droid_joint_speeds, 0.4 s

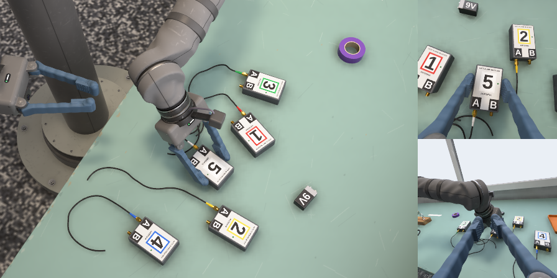R joints -19 15 6 140 -130 54 -52, 444 -143 213, 77 64 -9, 64 -77 0, 16. L joints 72 8 -95 79 70 -90 -67, 636 -25 31, 50 6 -87, 12 -99 0, 53. Camera 952 -343 1081, -31 31 -90, 69 72 1

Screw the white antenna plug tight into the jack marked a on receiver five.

[0.00, 0.00, 0.00, 0.00, 0.00, 0.00, 0.00, 0.87, -0.01, -0.01, -0.01, -0.02, -0.01, 0.02, -0.02, 0.41]
